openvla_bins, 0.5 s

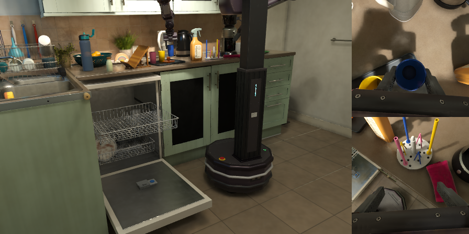R 498 -652 2272, -52 74 43, 37 -27 89, 110. L -45 -583 2254, 2 68 73, 99 -9 6, 55. Base. Camera 1219, -3 -94 -33

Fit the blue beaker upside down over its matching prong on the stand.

101 102 122 122 86 170 255 175 101 77 156 147 74 120 128 128 128
